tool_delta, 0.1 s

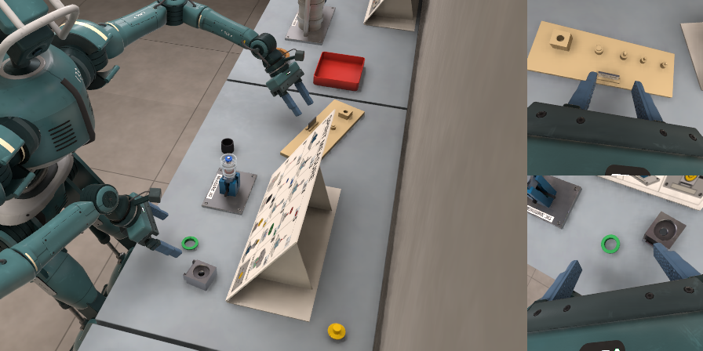R -215 1012 840, 56 79 23, 37 1 -93, 110. L 121 1011 1323, 56 73 -40, -58 1 -81, 54. Base. Camera 1092, 0 70 71, 100 -1 0

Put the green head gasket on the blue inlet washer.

R498494505500499499500 L499500501 B500500500
